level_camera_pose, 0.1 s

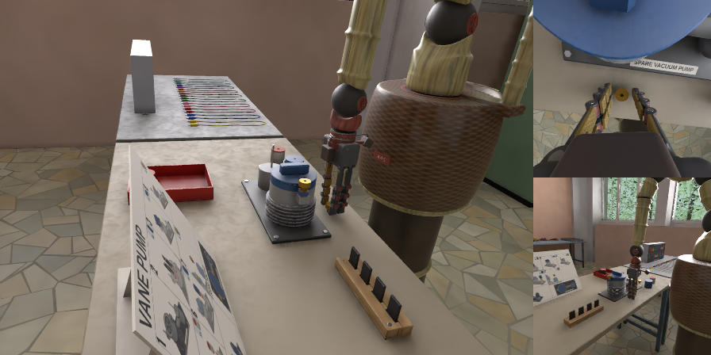R 209 485 895, -1 100 0, -45 0 89, 43. Base. Camera 515, 3 43 90, 100 -7 0
R552621474499600500455500589043 B500500500

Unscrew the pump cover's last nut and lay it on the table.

R552620474499600500457500590043
